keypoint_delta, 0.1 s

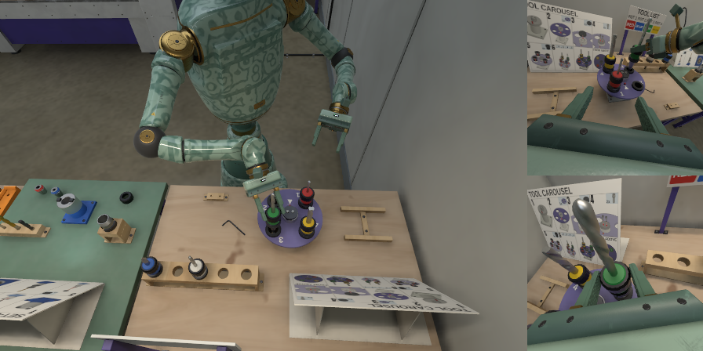R 6 747 403, 31 58 -75, -92 0 -39, 50. L 197 719 652, -36 40 -84, -92 -1 40, 75. Base. Camera 971, -2 81 59, 100 3 0

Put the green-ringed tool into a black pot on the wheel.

R499526501491500495509500503 L500500501 B500500500
